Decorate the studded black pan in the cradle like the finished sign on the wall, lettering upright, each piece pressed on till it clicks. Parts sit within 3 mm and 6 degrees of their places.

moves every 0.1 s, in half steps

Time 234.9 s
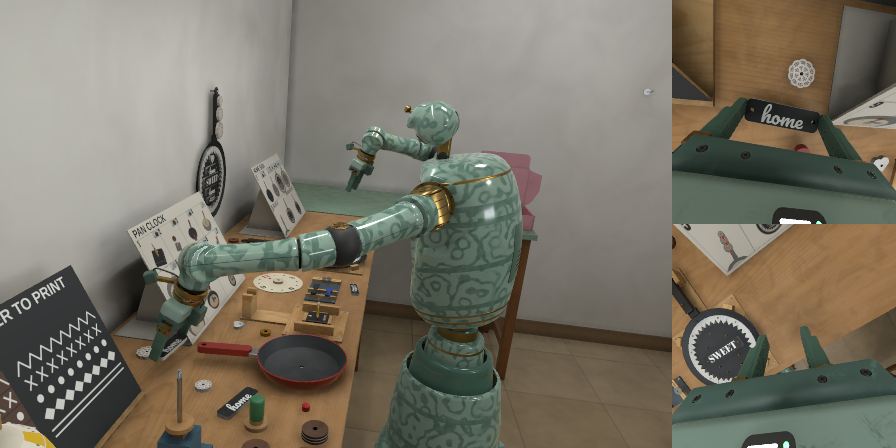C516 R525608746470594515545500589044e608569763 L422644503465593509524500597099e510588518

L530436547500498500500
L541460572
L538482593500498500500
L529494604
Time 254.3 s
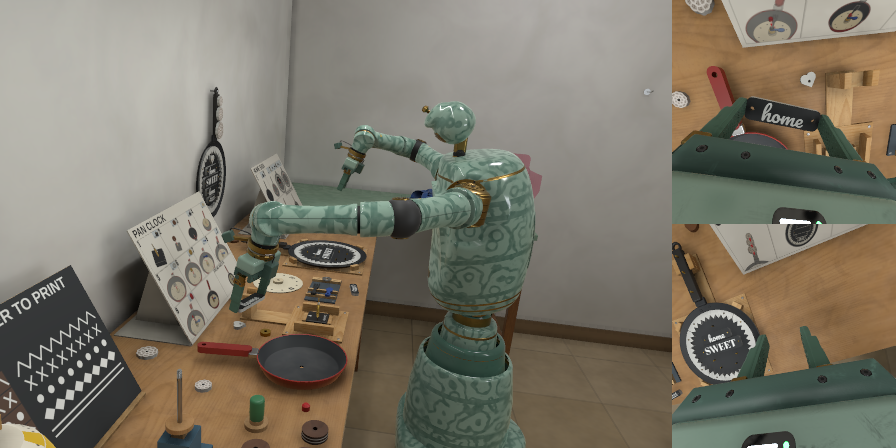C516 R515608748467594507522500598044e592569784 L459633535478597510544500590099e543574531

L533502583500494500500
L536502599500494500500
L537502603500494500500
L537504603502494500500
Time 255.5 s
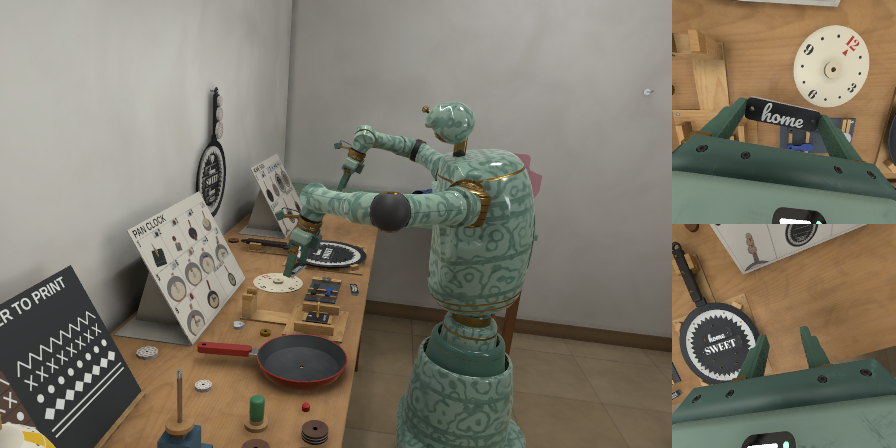C516 R515608748467594507522500598044e592569784 L482636601477597507531501595099e536573539

L537504603502494500500
L537504603500494500500
L537502603500494500500
L537504603500494500500
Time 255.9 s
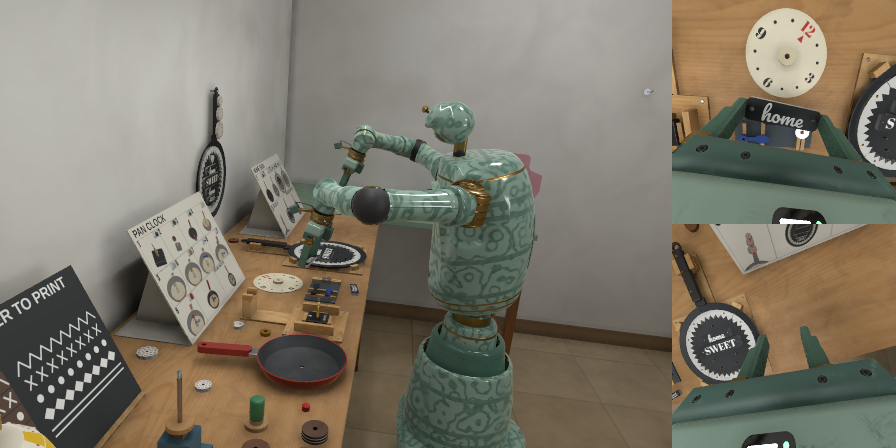C516 R515608748467594507522500598044e592569784 L490637624476597506526501597099e526573553

L539504603502494500500
L539504603502494500500
L537504603500494500500e474498595
L537504603500494500500
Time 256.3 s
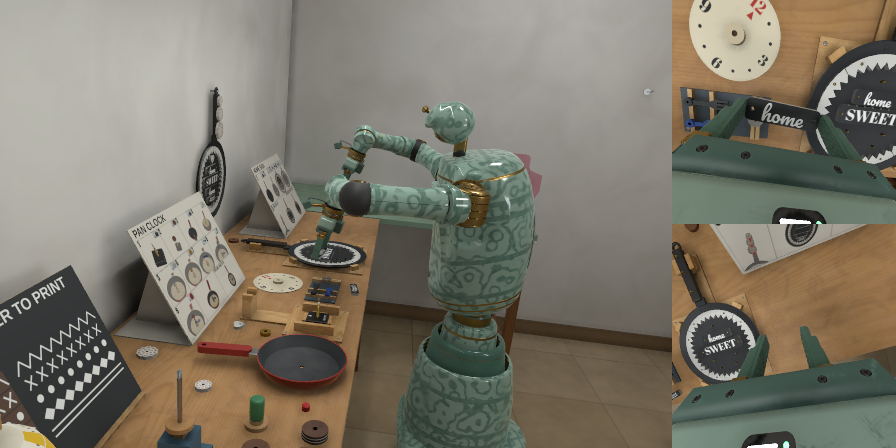C516 R515608748467594508522500598044e592569784 L498638647476597505521500598099e519574574

L537502603502496500500
L537502603502496500500
L537504603500494500500
L539508603500494502500
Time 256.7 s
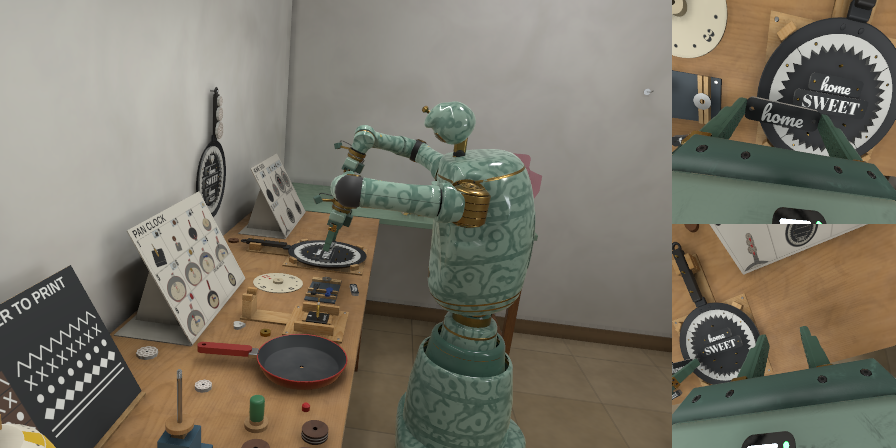C516 R515608748467594508522500598044e592569784 L506639670477597503517501599099e518575597

L536516597502494502500
L528530580502494500500
L522544560
L511542533502498502500
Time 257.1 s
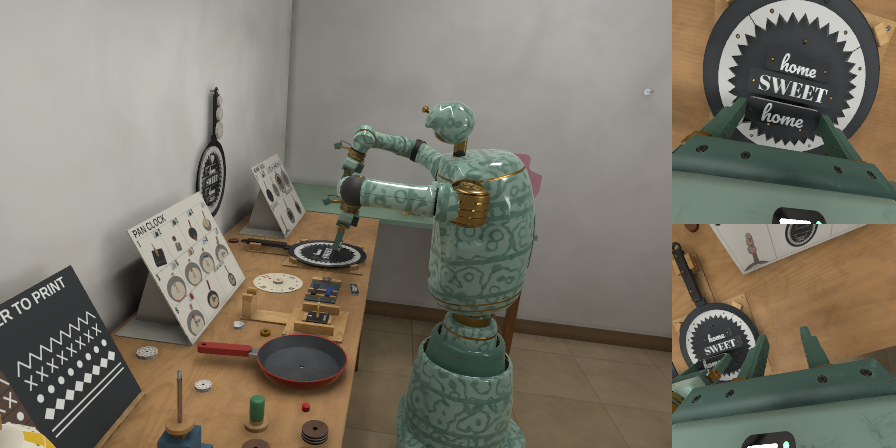C516 R515608748467594507522500598044e592569784 L513646688476597502513501599099e522580616

L503530510
L500514498
hold
hold
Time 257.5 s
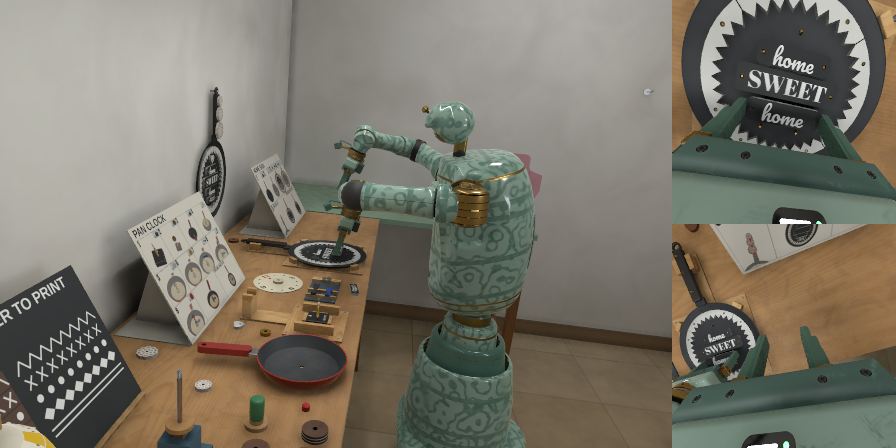C516 R515608748467594507522500598044e592569784 L513650690476597503512500599099e523583617

hold
hold
L500506498500500500490
L500512498
L500512498
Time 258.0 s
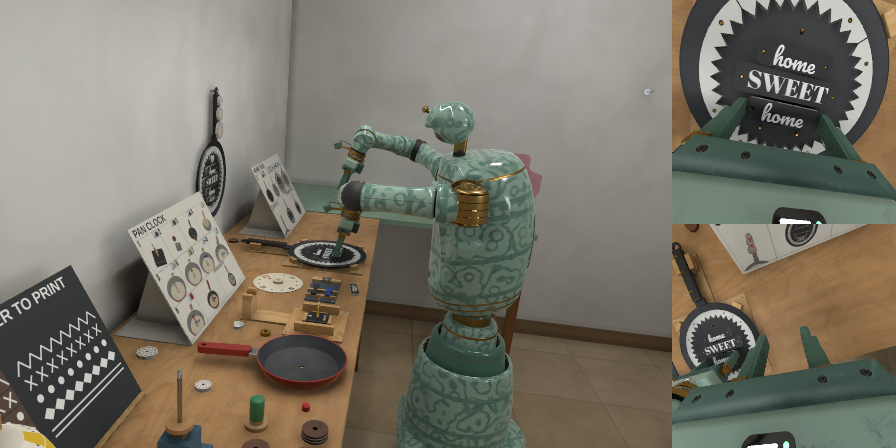C516 R515608748467594507522500598044e592569784 L513651689476597503512500599099e523584617

L502512498
L502510500
L500508500
L500508500
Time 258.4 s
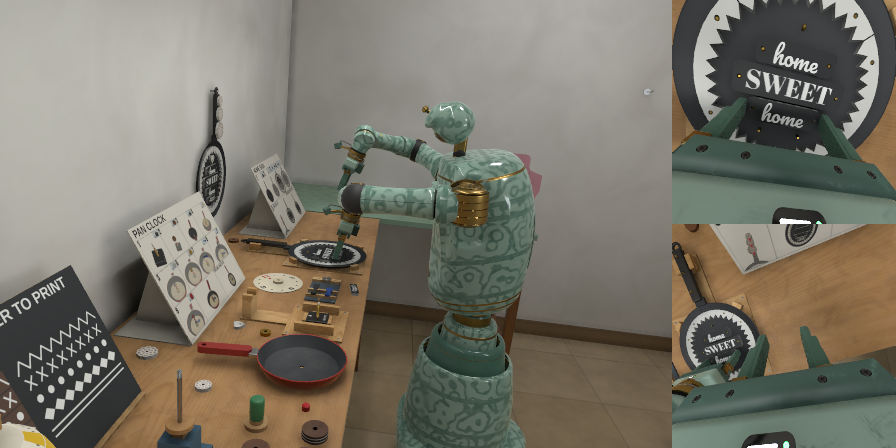C516 R515608748467594507522500598044e592569784 L513653689476597503512500599099e523585617

L500510498
L500508500500500500500
hold
hold
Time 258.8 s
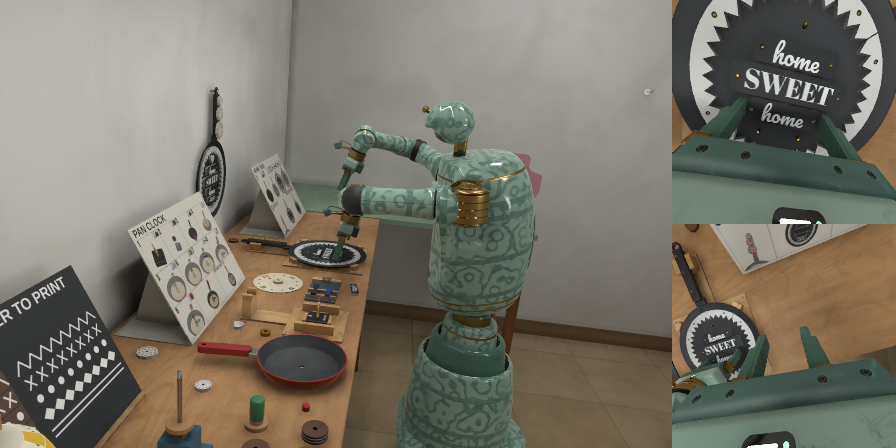C516 R515608748467594507522500598044e592569784 L513655689476597503512499599099e523586617

hold
L500508498
L498512498
L498518498
L498524498
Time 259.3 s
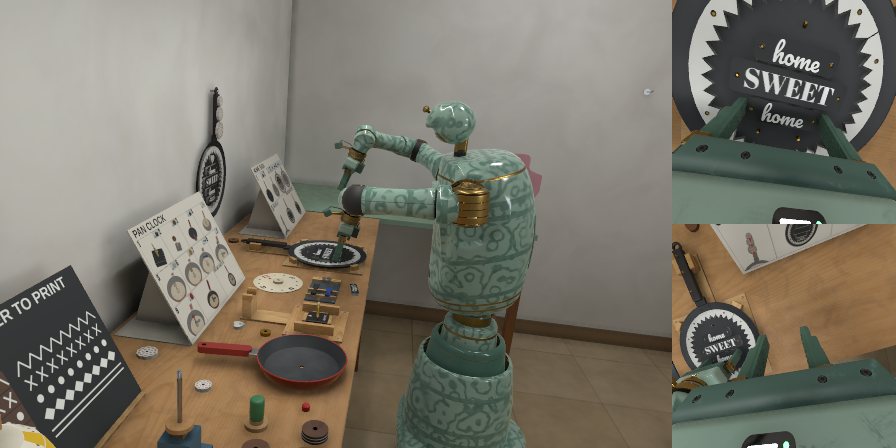C516 R515607748467594507522500598044e592569784 L513655690476597504512499599099e523586617

hold
hold
L498512498
L500502498
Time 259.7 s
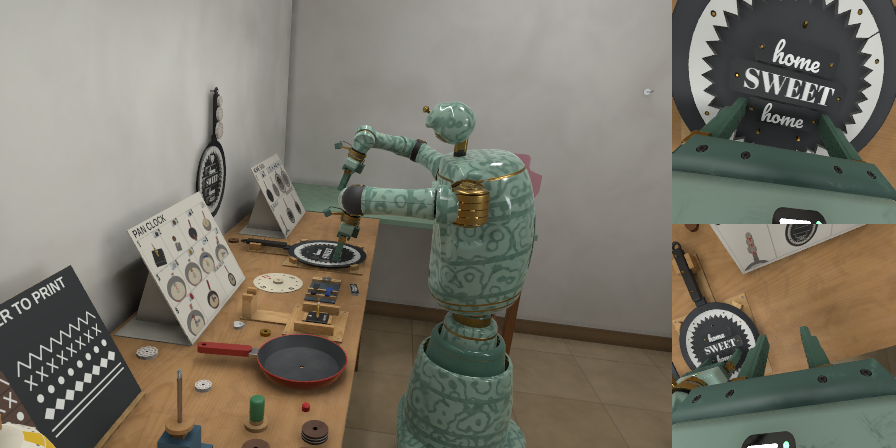C516 R515608748467594507522500598044e592569784 L513655690475597503512500599099e523586618

L500498498
L500496498
hold
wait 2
L500496498500500500510
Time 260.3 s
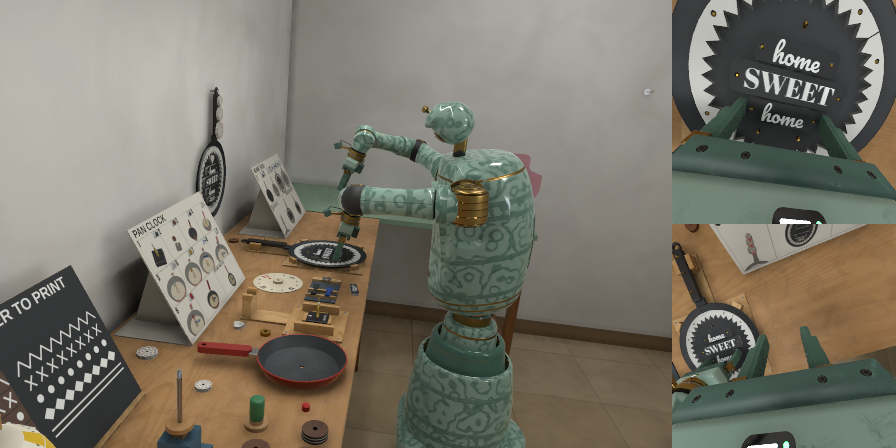C516 R515608748467594507522500598044e592569785 L513655690476597503512500599099e523586617

L500496498500500500507
hold
hold
L500490500
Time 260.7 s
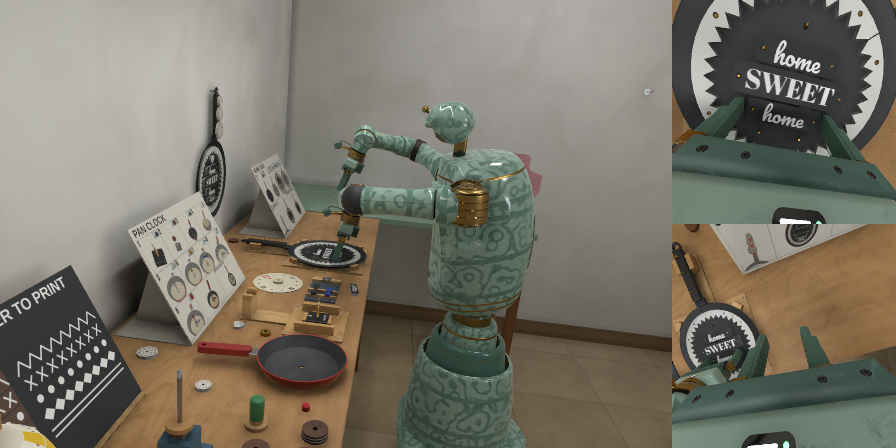C516 R515608748467594507522500598044e592569784 L513655689476597503512500599106e523586617

L500476500
L503458488
L507438469500496500500
L510438443500494502500
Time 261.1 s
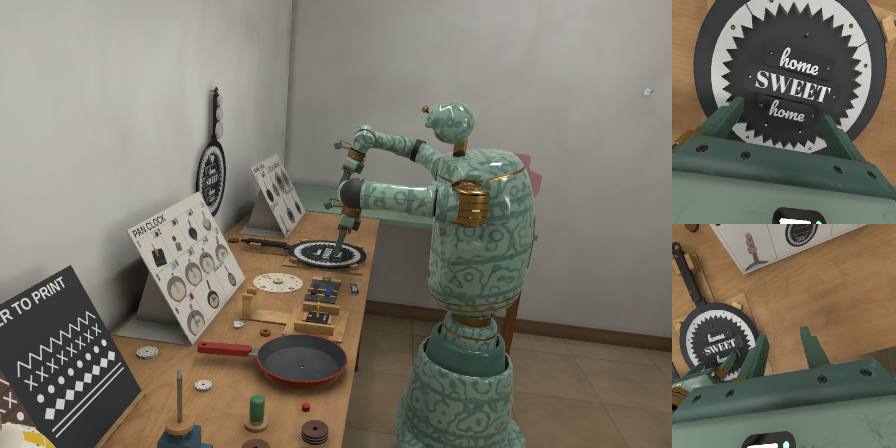C516 R515608748467594507522500598044e592569784 L514646686476597503511500599106e521580614

L513458416498492502500
L516480400498492502500
L517492394498492502500
L519498393498492502500
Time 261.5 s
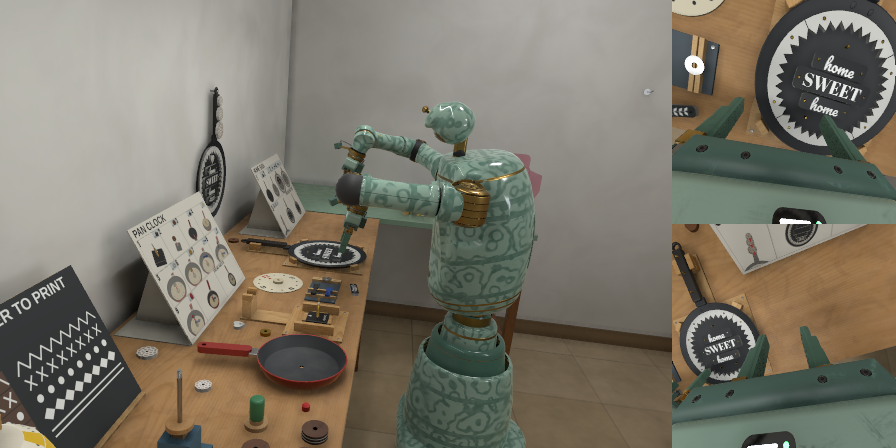C516 R515608748467594507522500598044e592569784 L517640666473596502505500600106e518574596

L519500393500492502500
L519500393500492500500
L519500391498492500500
L519504393498494502500
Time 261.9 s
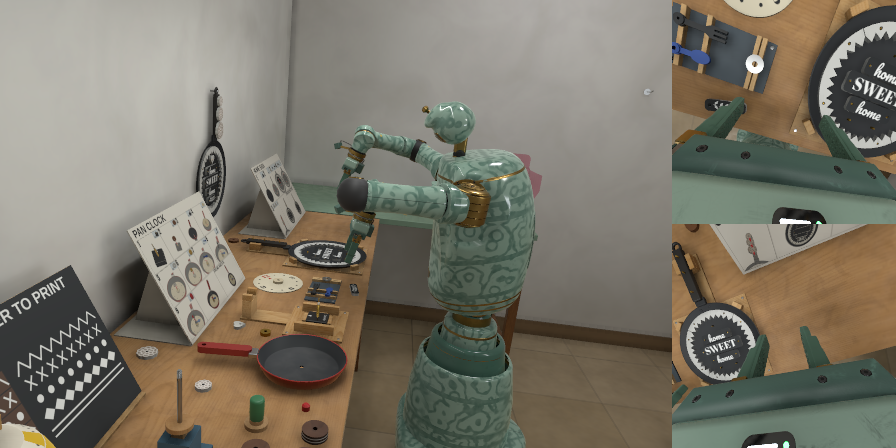C516 R515608748467594507522500598044e592569785 L521639643472596501500499600106e519573574

L519508393498492502500
L518518404498492500500
L514534422498494500500
L511540449498496500500
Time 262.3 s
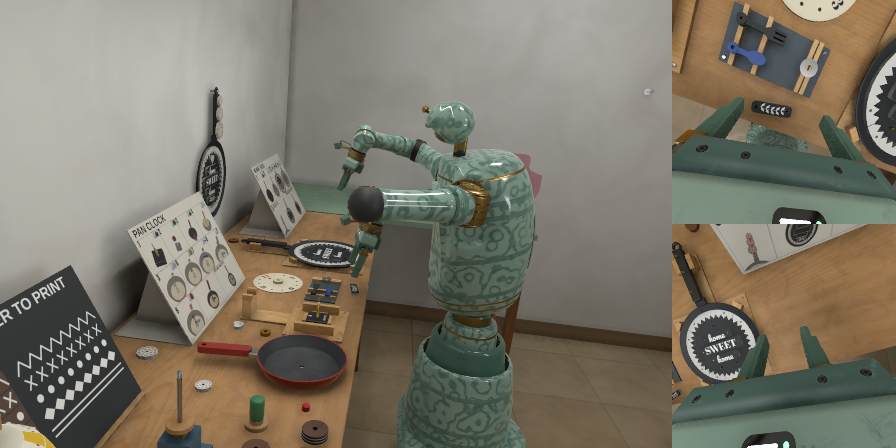C516 R515608748467594507522500598044e592569785 L524644623471596499495499600106e526575555

L505532475498496500500
L503520492
L502510498
hold
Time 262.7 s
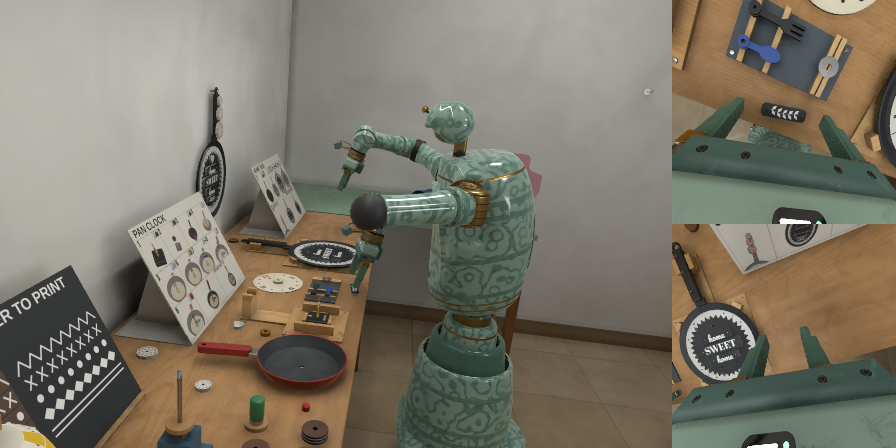C516 R515608748467594507522500598044e592569784 L525649619471596498493500600106e527578553

hold
hold
hold
L502508502500500502486
L504520504
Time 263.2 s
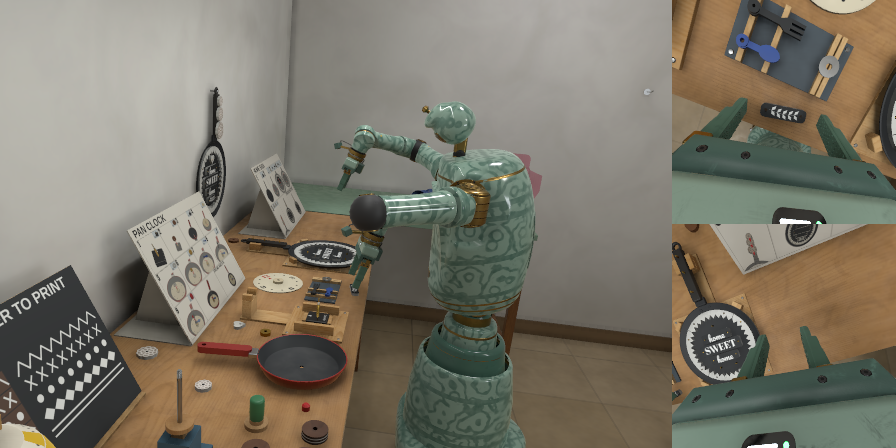C516 R515608748467594507522500598044e592569785 L525650620470595498493500600092e527578553

L506530503500498500500
L504532504
L502524502
L502516500
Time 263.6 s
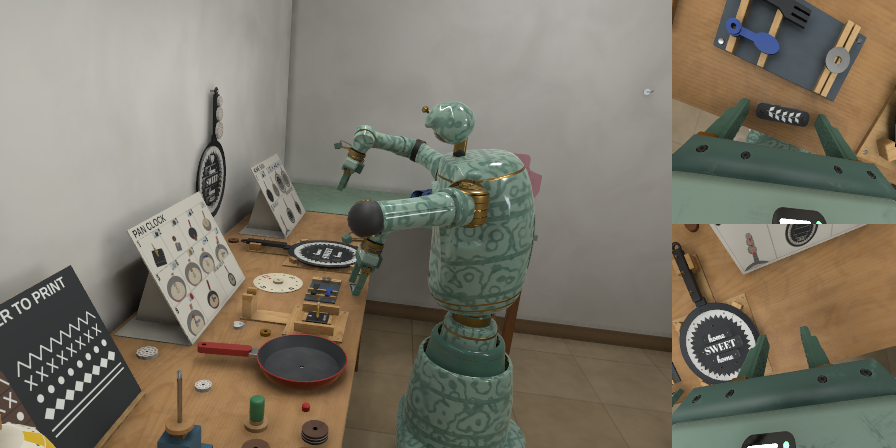C516 R515608748467594507522500598044e592569785 L526656620470595497492500600092e526583555

hold
hold
hold
L500498500500500500477
hold
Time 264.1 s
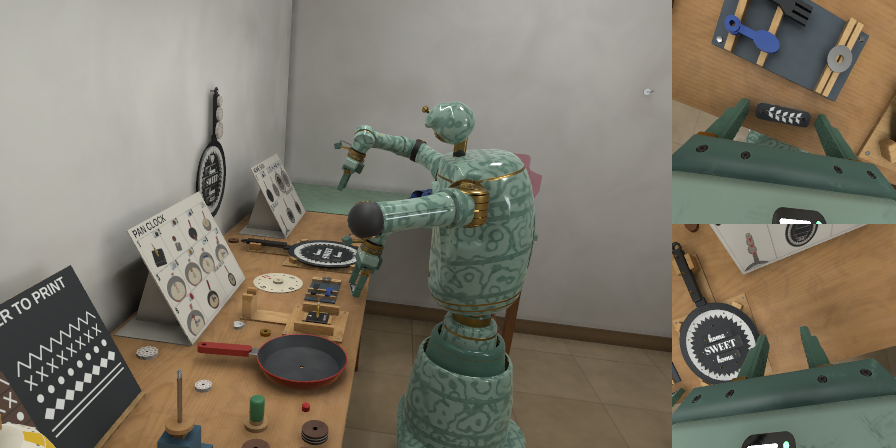C516 R515608748467594507522500598044e592569785 L526657620470595497492500600092e526583555

hold
hold
L502492500
L502478500
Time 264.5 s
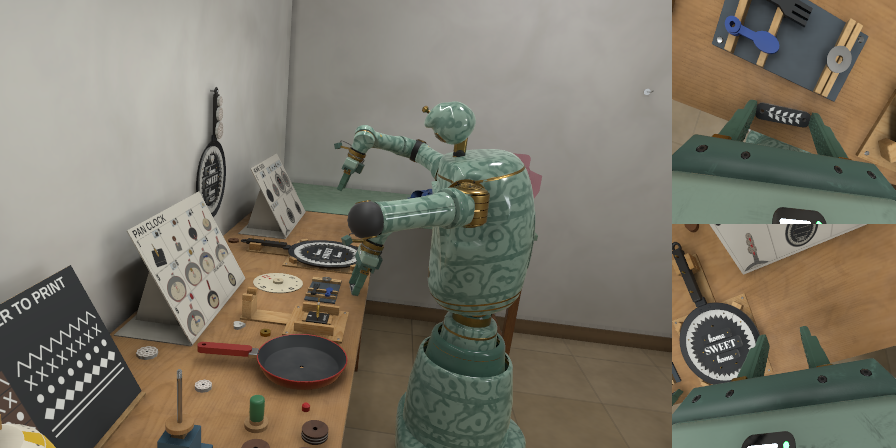C516 R515608748467594507522500598044e592569785 L526656620470595497492500600073e526583555

L499456510500502500500
L498432524500506500500
L497430549500508500500
L496446577500506500500
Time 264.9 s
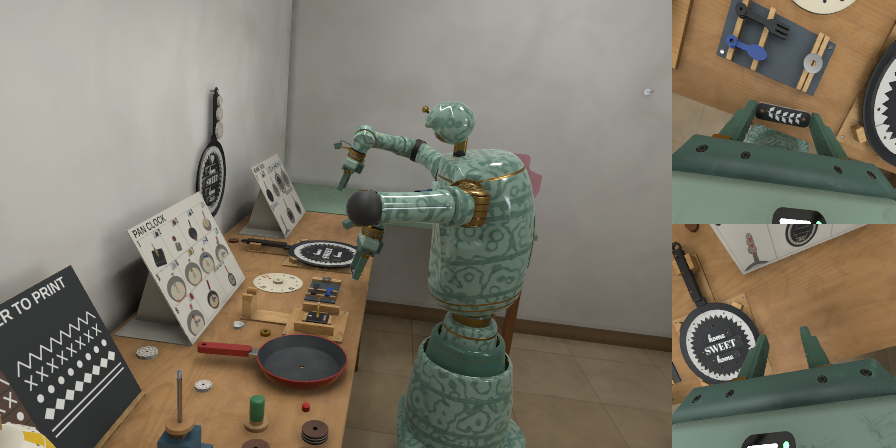C516 R515608748467594507522500598044e592569785 L526646624470595498495500600073e524576559

L494468595500506500500
L493486603500508500500
L493496605502508500500
L493500605502508502500
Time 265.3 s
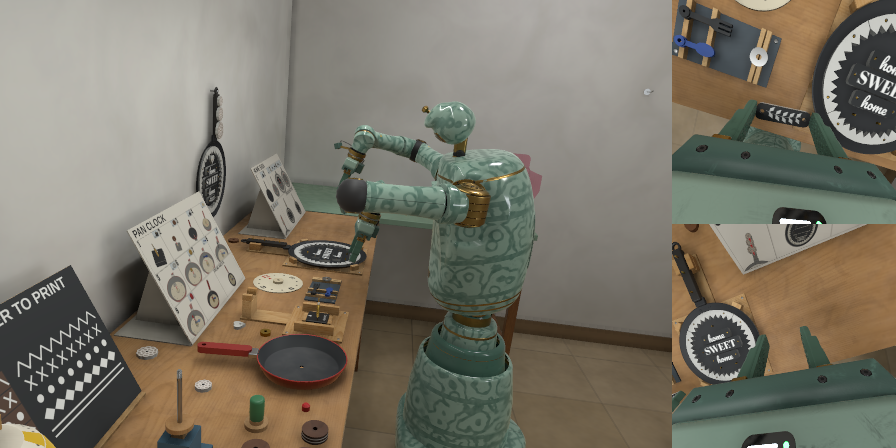C516 R515608748467594507522500598044e592569784 L524640648470596500501501600073e518574581

L493500605502508502500
L493500605502508500500
L493502605502508500500
L493508605502508502500
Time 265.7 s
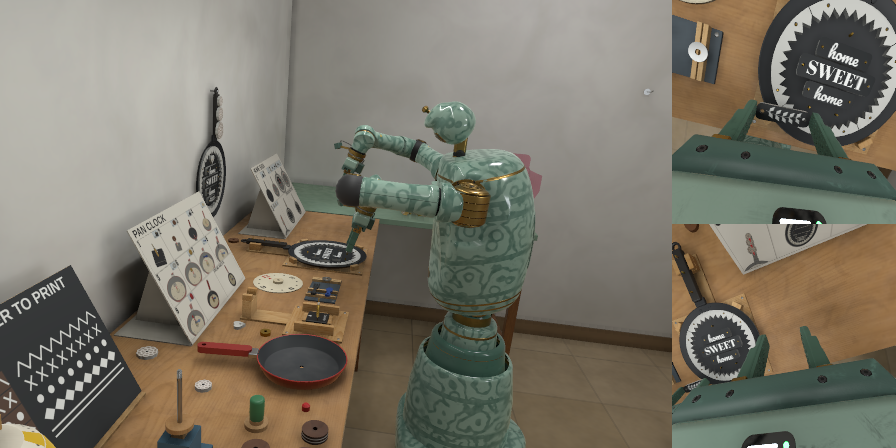C516 R515608748467594507522500598044e592569784 L522640671471596501507501600073e519575602

L494520593502508502500
L493538573502508502500
L495542547502506502500
L498534520
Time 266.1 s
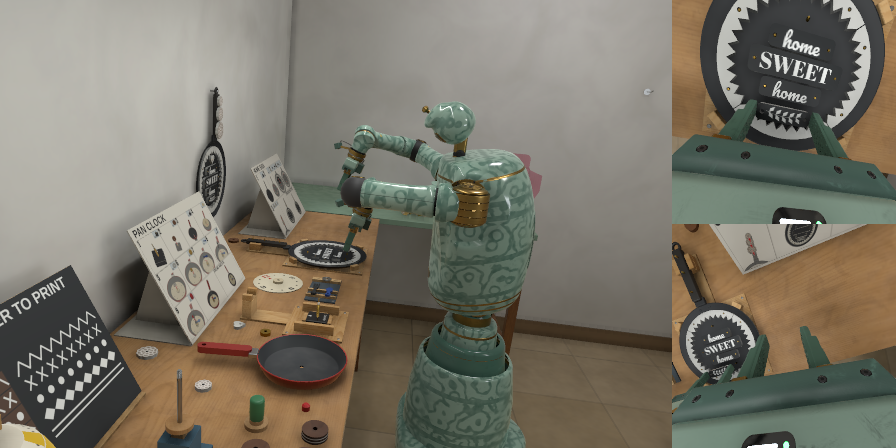C516 R515608748467594507522500598044e592569784 L521646688470595503512500599073e522581617

L498522504500502500500
L500510500
hold
hold
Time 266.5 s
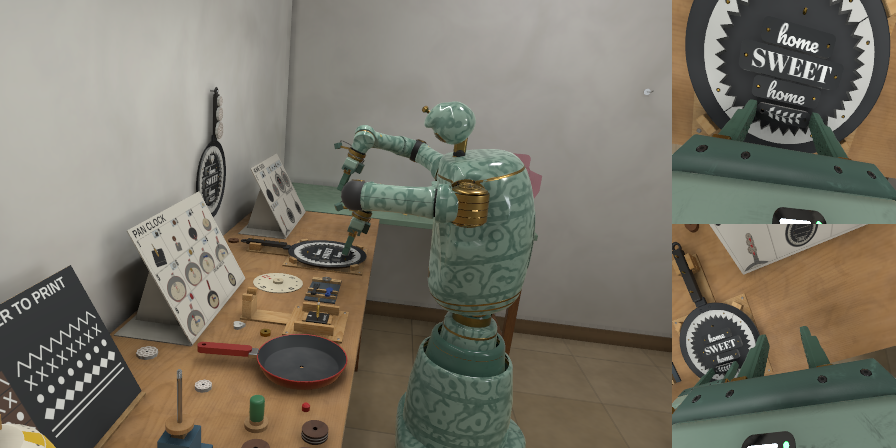C516 R515608748467594507522500598044e592569784 L521649689470595503513500599073e523583618

L500500498
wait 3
L500504500500500500490
L500510498
L500512498
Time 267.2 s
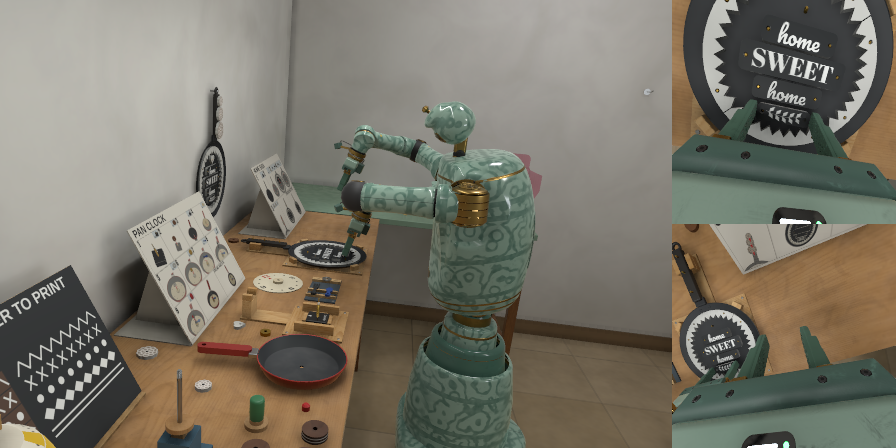C516 R515608748467594507522500598044e592569784 L521651688470595503513500599073e523583617

L500512500
L502512500
L502510500
L500510500
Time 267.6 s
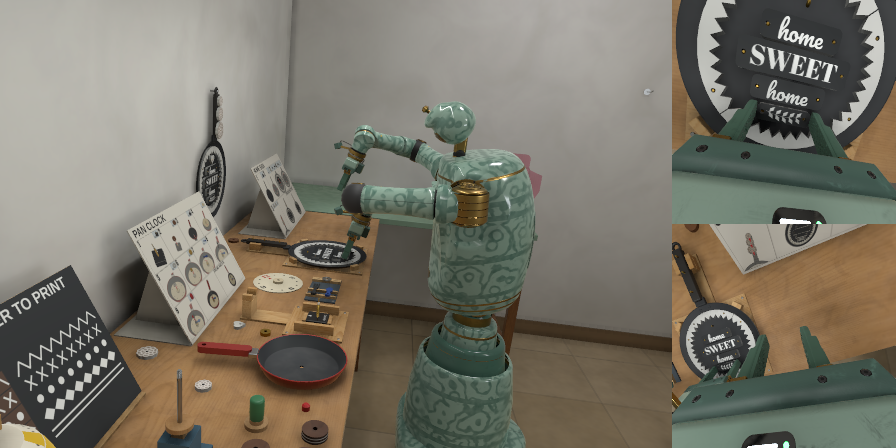C516 R515608748467594507522500598044e592569784 L521653688470595503513501599073e523585618

L500510500
hold
hold
hold
L500508498
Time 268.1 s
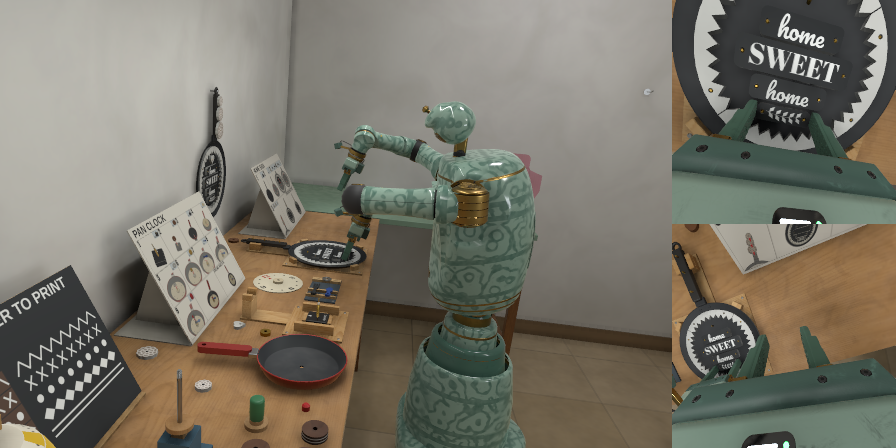C516 R515608748467594507522500598044e592569785 L521654689470595503513500599073e523586618

L498512498
L498518498500500500500
L496522498
hold
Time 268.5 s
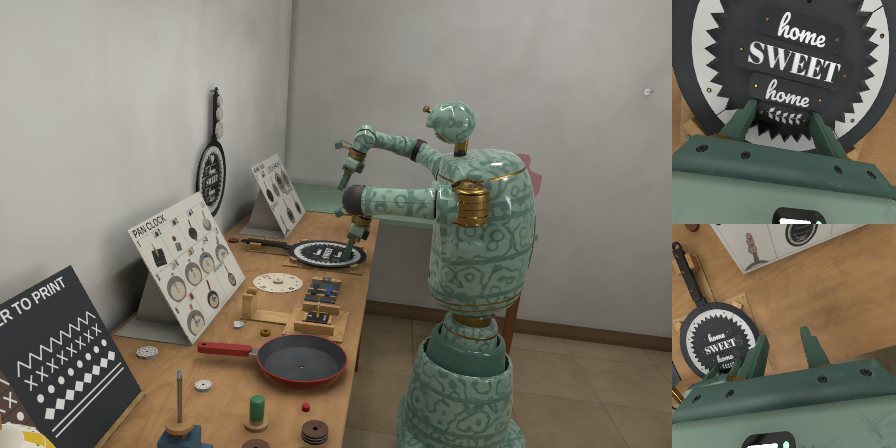C516 R515607747467594507522500598044e592569784 L521655689470595504513500599073e523586618

hold
L498508498
L500498498
L500494498
L500492498
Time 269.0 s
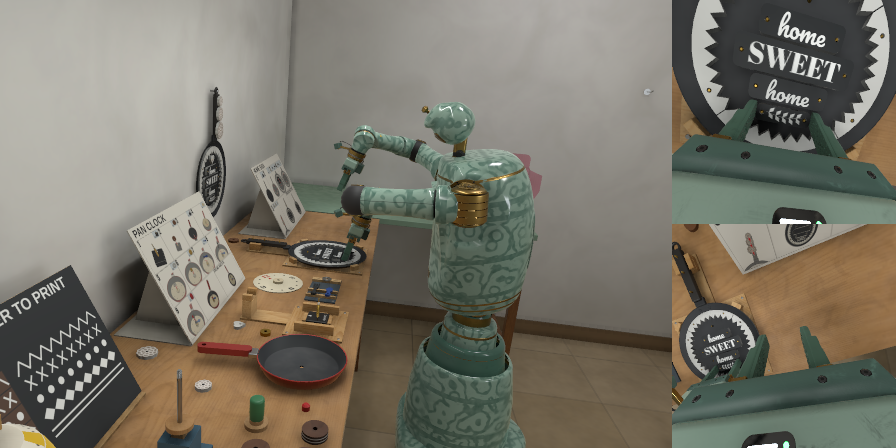C516 R515608748467594507522500598044e592569785 L521655689470595504513500599073e523586617

hold
hold
hold
L500494498500500502510
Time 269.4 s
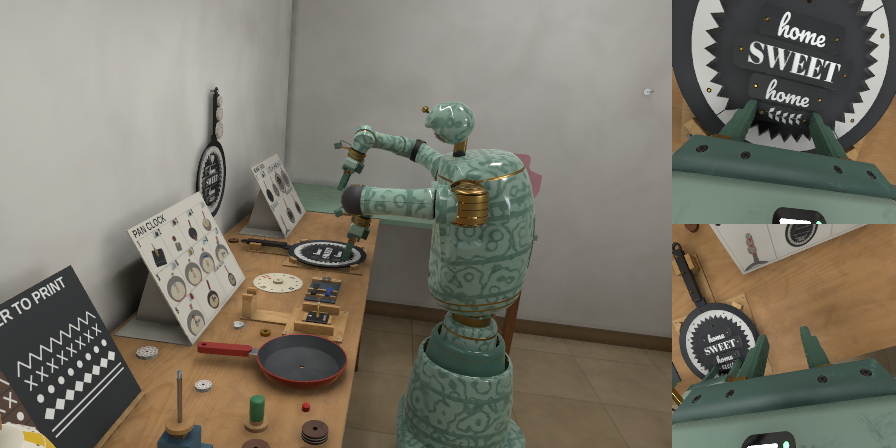C516 R515608748467594507522500598044e592569785 L521655688470595504513500599074e523586617

L500494498500500502507
hold
L500500500
L500492500
L502476500
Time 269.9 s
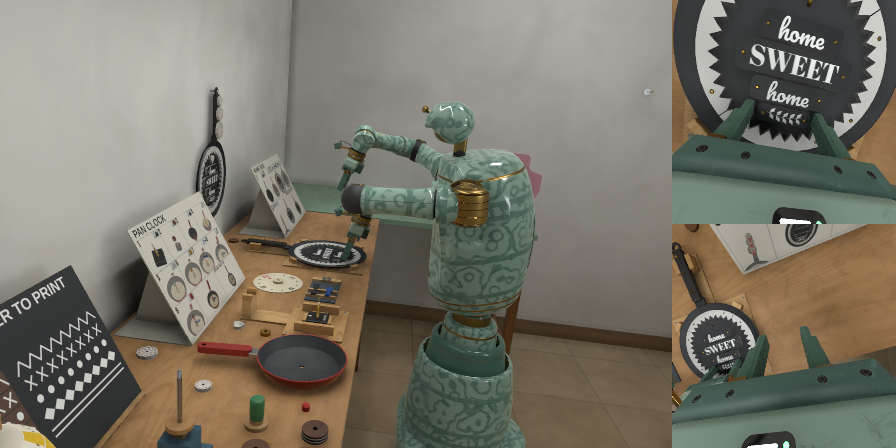C516 R515608748467594507522500598044e592569784 L520653688470595504513500599080e523585617

L497456486500502500500
L488438463500504500500
L479440436500506500500
L473462414500508500500
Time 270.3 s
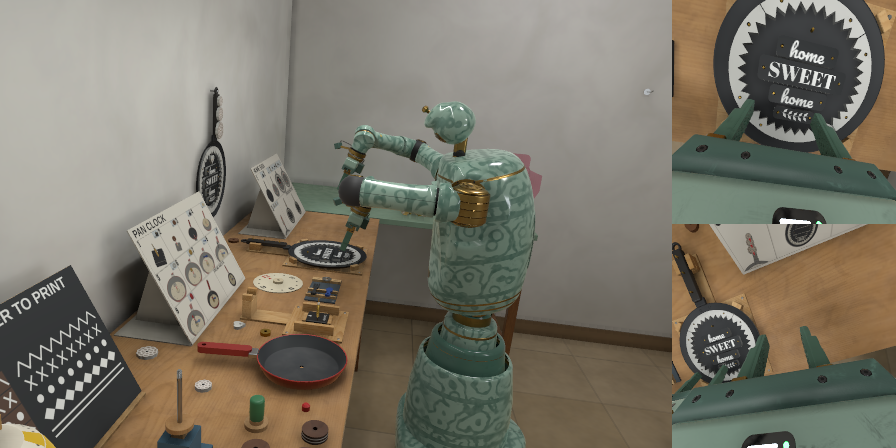C516 R515608748467594507522500598044e592569784 L518642681470595505515500599080e520577608

L468480403500508500500
L465492399498508502500
L465498397498508502500
L467500397500508500500
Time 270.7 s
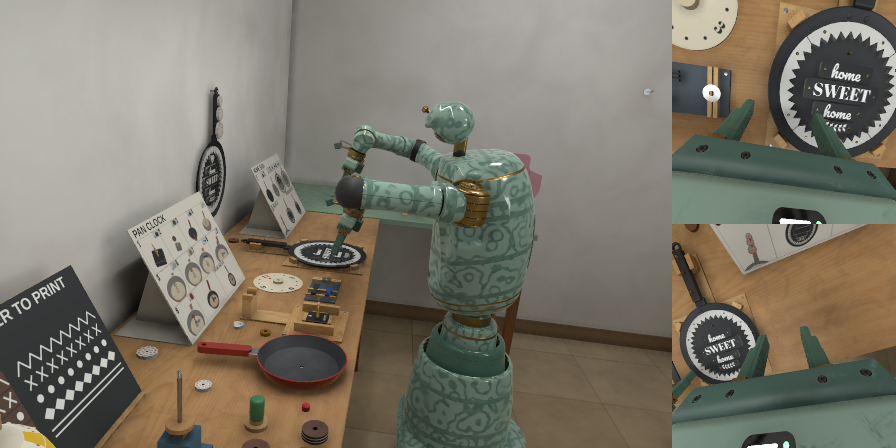C516 R515608748467594507522500598044e592569785 L511639659469595507522500598080e518574585

L467502395500508500500
L465500397498508500500
L465498399498508500500
L464498401500508502500
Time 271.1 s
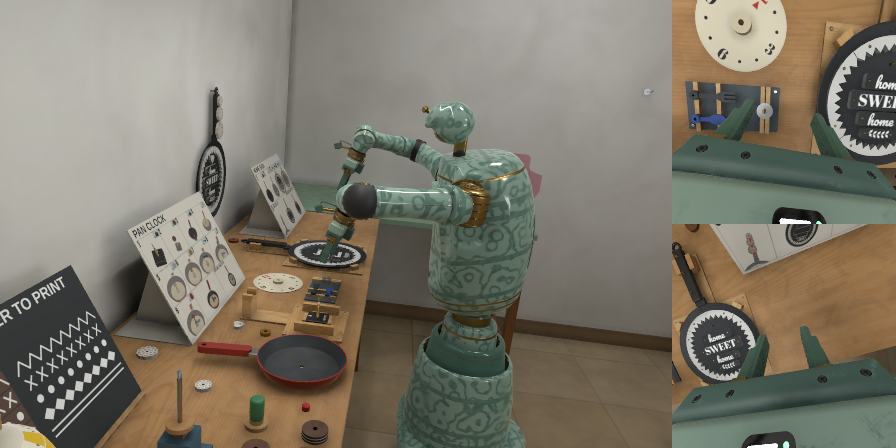C516 R515608748467594507522500598044e592569785 L504639639469595509527500596080e523574560

L463498399500508502500e548494405
L463498399498506500500e551492414
L462496401498506500500e553498424
L460496402500508502500e555502432
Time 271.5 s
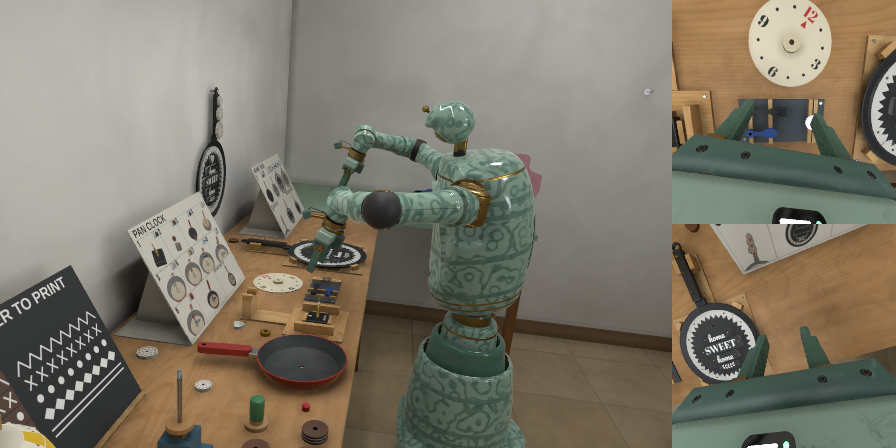C516 R515608748467594507522500598044e592569784 L494639614469594511533500594080e534573541

L460496400500508502500
L461496399500506500500
L464498401500506500500
L462498401500508502500
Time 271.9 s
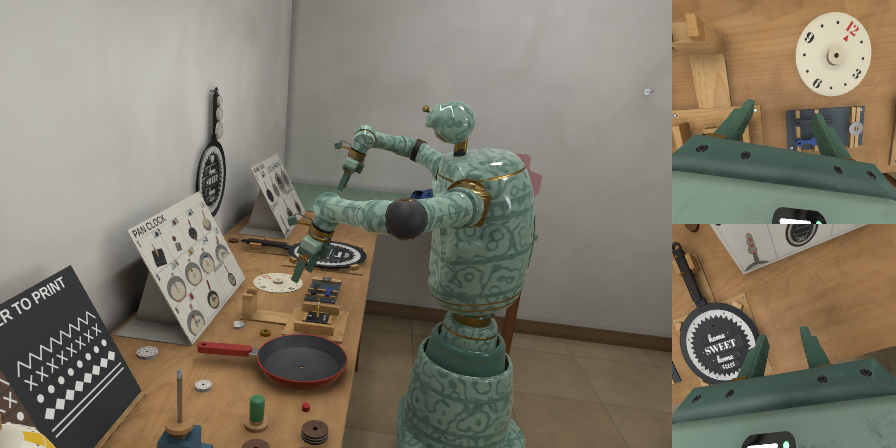C516 R515608748467594507522500598044e592569784 L486638592469594514539499592080e547574529

L460500402500508502500
L456500404500506502500
L450500407498508502500
L444502409498508500500
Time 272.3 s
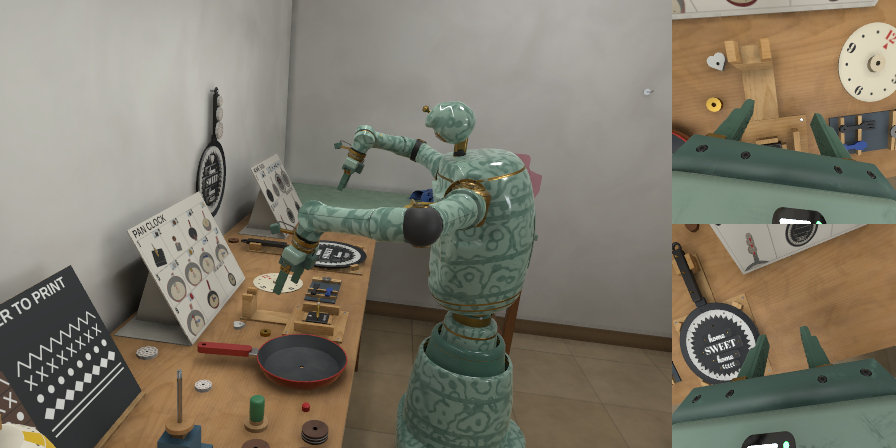C516 R515608748467594507522500598044e592569784 L477638573469594516543499590080e553576524

L444504409500508500500
L450504407500508502500e494496505
L451506417500506502500
L441510436500506502500
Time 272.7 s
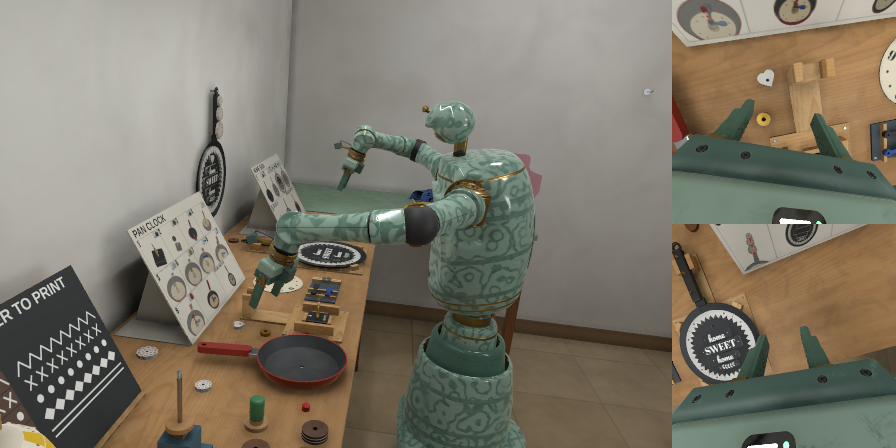C516 R515608748467594507522500598044e592569784 L464640551469594518549499587080e550576526

L438518464500506502500
L443524494
L455528511498502500500
L471530511498504500500
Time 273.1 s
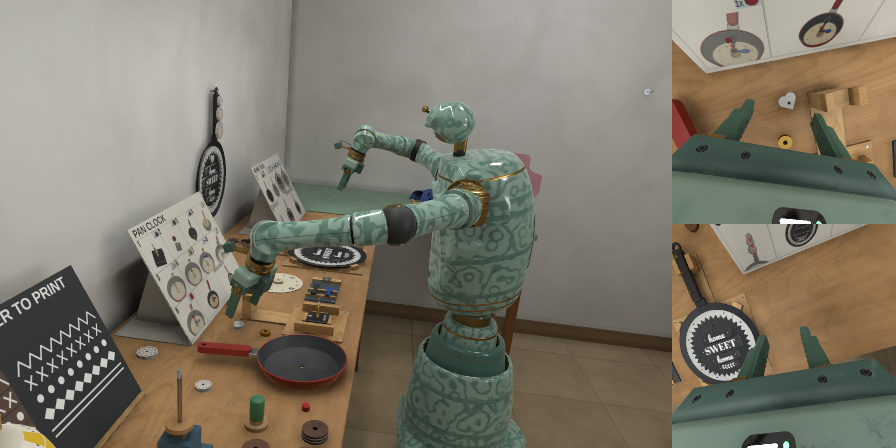C516 R515608748467594507522500598044e592569784 L452644546470593519552500586080e540579535

L483526508
L492518503500502502500
L498510502
L500504502
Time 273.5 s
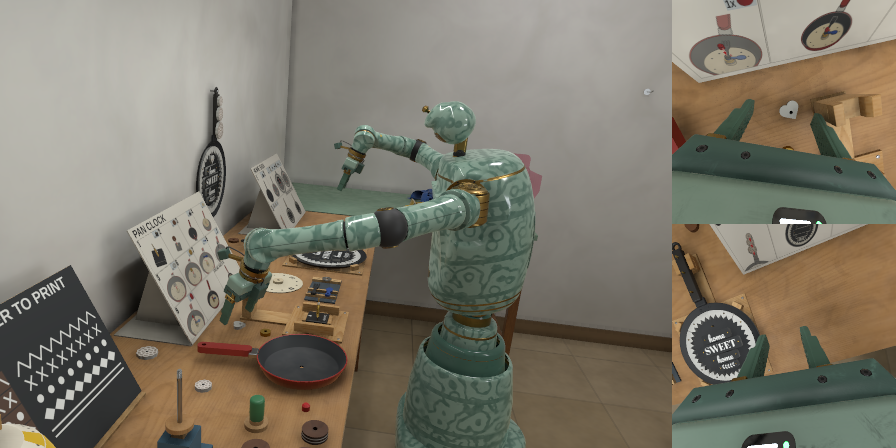C516 R515608748467594507522500598044e592569784 L449649547470593519554500584080e537582538

hold
hold
hold
hold
L502498500500500500462
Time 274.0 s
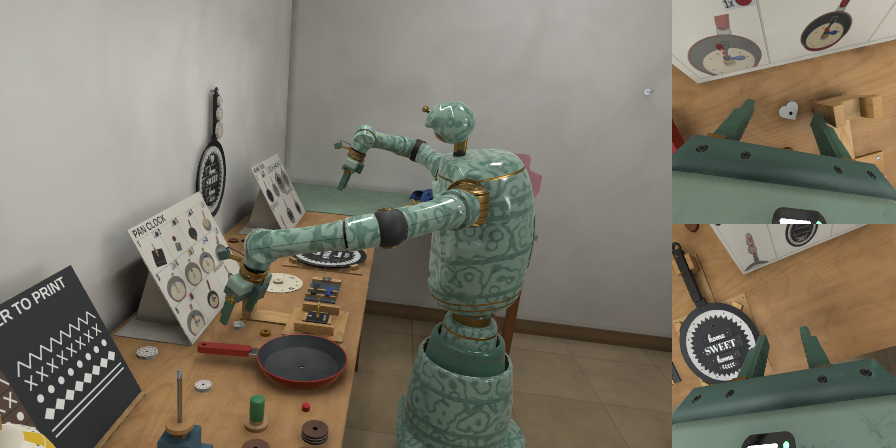C516 R515608748467594507522500598044e592569784 L449649547469593519553500584080e537582538

hold
hold
hold
L502504502
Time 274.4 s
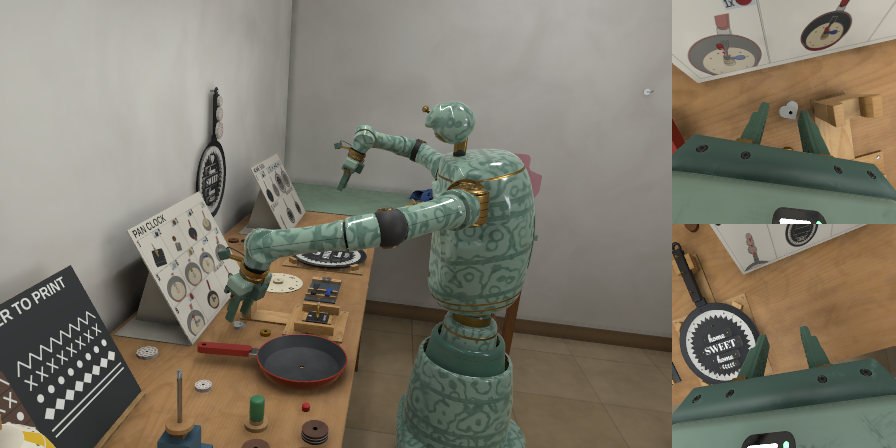C516 R515608748467594507522500598044e592569784 L450649547469593519553500585042e537582538

L503512508
L503520510500498500500
L503528508
L502528504
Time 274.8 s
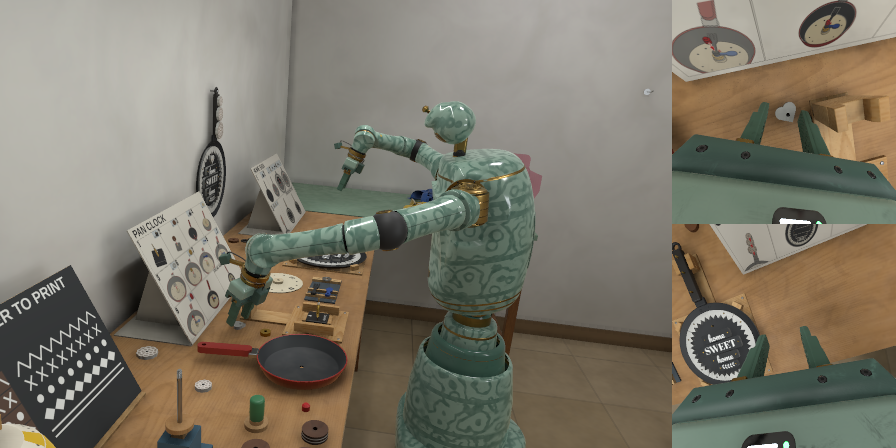C516 R515608748467594507522500598044e592569784 L450653549469593519553500585042e537584538

L502520502
L502510500
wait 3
L500498500500500500482
hold
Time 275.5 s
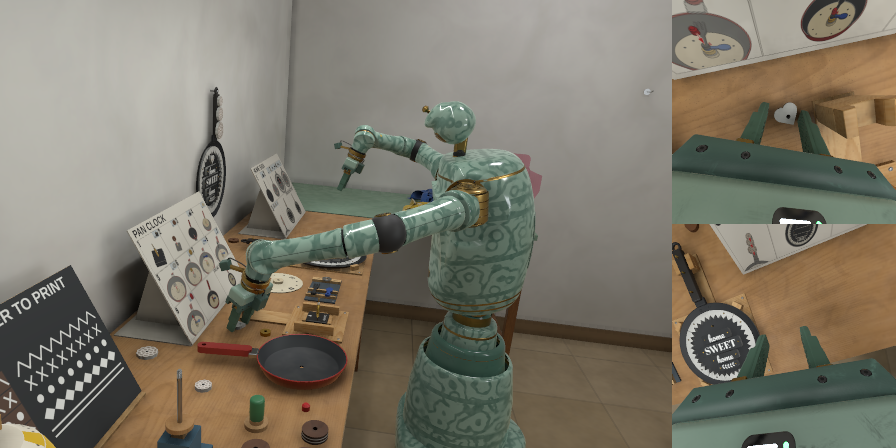C516 R515608748467594507522500598044e592569784 L450656549469593519553500585042e537586539

hold
hold
hold
hold
L502498496
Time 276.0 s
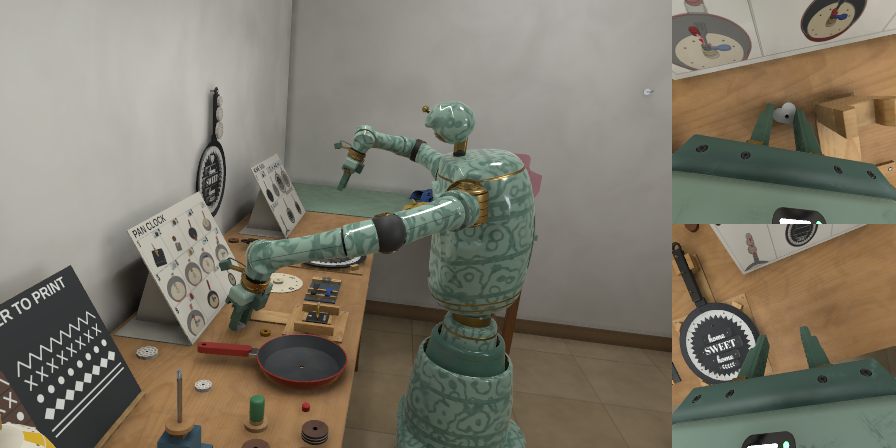C516 R515608748467594507522500598044e592569784 L450656549469593519553500585028e537586539

L503496490
L504494481
L505496473
L507498467
